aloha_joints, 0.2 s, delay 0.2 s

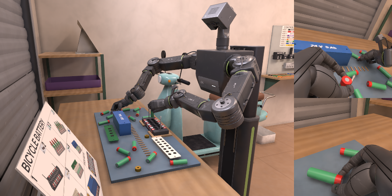R joints 81 53 -112 101 16 -53 153, 612 -250 25, 50 41 -76, 63 -77 0, 7, tips 13 26 105, 13 54 106, 5 37 63, -8 34 56, -17 33 50. L joints 60 40 -90 128 3 -45 135, 425 -64 112, 1 -86 -51, -100 0 -2, 6, tips 13 -27 104, 13 -53 105, 5 -38 53, -9 -36 47, -19 -35 43. Torso joints 716. Base. Camera 791 997 461, -29 -92 -26, -95 30 -1
[1.046, 0.691, -1.566, 2.233, 0.060, -0.788, 2.351, 0.07, 0.013, -0.027, 0.104, 0.013, -0.053, 0.105, 0.005, -0.038, 0.053, -0.009, -0.036, 0.047, -0.019, -0.035, 0.043, 1.408, 0.919, -1.949, 1.760, 0.273, -0.919, 2.664, 0.09, 0.013, 0.026, 0.105, 0.013, 0.054, 0.106, 0.005, 0.037, 0.063, -0.008, 0.034, 0.056, -0.017, 0.033, 0.050, 0.716, 0.000, 0.000, 0.000]

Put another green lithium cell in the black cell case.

[0.978, 0.682, -1.589, 2.169, -0.044, -0.734, 2.384, 0.08, 0.013, -0.026, 0.104, 0.013, -0.054, 0.105, 0.005, -0.038, 0.053, -0.009, -0.035, 0.047, -0.018, -0.035, 0.044, 1.404, 0.917, -1.949, 1.757, 0.267, -0.917, 2.669, 0.00, 0.015, 0.046, 0.098, 0.016, 0.035, 0.098, 0.005, 0.037, 0.060, -0.008, 0.034, 0.053, -0.017, 0.033, 0.048, 0.717, 0.000, 0.000, 0.000]
